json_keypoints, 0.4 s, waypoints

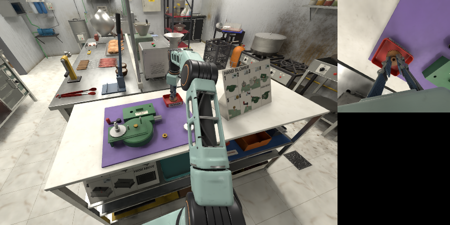R 705 -157 71, 12 -3 -99, -75 65 -11, 19. Base. Camera 0 108 589, 71 -24 -66, -31 -95 0
{"arm": {"points": [691.5, -153.9, 189.9, 720.0, -169.9, 72.8, 690.9, -144.8, 68.7]}, "base": [0.0, 0.0, 0.000]}

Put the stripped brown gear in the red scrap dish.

{"arm": {"points": [690.9, -153.4, 172.6, 712.6, -163.6, 54.7, 697.6, -150.6, 52.4]}, "base": [-0.2, 0.3, 0.000]}
